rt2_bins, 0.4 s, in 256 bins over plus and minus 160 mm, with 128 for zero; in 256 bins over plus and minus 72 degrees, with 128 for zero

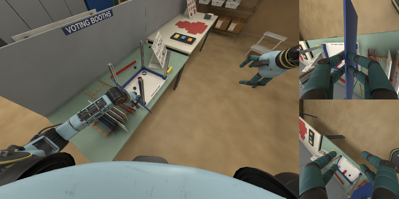R 488 -398 541, 52 -7 -85, -85 0 -52, 56, tips 19 -37 131, 19 36 131, -19 36 131, -19 -36 131. L 493 120 271, 47 -27 -84, -65 54 -54, 0, tips 19 3 126, 19 -9 131, -19 -9 131, -19 4 127. Base. Camera 124 4 839, 55 4 -83, 7 -100 0

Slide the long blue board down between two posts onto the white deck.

0 128 128 128 128 128 128 125 128 128 128 128 128 128 128 128 128 128 128 128 128 152 212 149 122 95 255 128 129 129 128 128 128 128 128 128 128 128 129 128 128 128
